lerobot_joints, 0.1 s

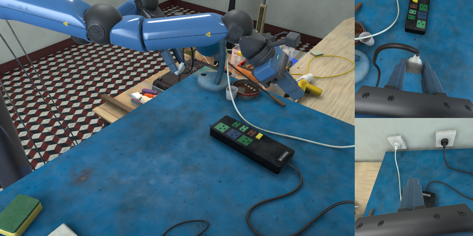R joints 16 71 30 -5 -53 -164, 880 -466 498, 69 -27 -67, -47 -88 -13, 0. L joints -31 37 88 10 -88 165, 623 -163 419, 41 -46 -79, -76 -65 -2, 34. Torso joints 749. Camera 517 -1076 928, 9 78 -62, 99 -11 1
{"right_j1.pos": 16.4, "right_j2.pos": 70.7, "right_j3.pos": 29.7, "right_j4.pos": -4.8, "right_j5.pos": -52.7, "right_j6.pos": -163.9, "right_grip.pos": 0, "left_j1.pos": -31.5, "left_j2.pos": 36.8, "left_j3.pos": 87.9, "left_j4.pos": 10.2, "left_j5.pos": -87.9, "left_j6.pos": 164.6, "left_grip.pos": 36, "t1.pos": 749.2}

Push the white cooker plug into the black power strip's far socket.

{"right_j1.pos": 16.4, "right_j2.pos": 70.7, "right_j3.pos": 29.6, "right_j4.pos": -4.7, "right_j5.pos": -52.7, "right_j6.pos": -163.9, "right_grip.pos": 0, "left_j1.pos": -32.5, "left_j2.pos": 41.7, "left_j3.pos": 80.2, "left_j4.pos": 11.5, "left_j5.pos": -78.6, "left_j6.pos": 164.2, "left_grip.pos": 0, "t1.pos": 749.3}
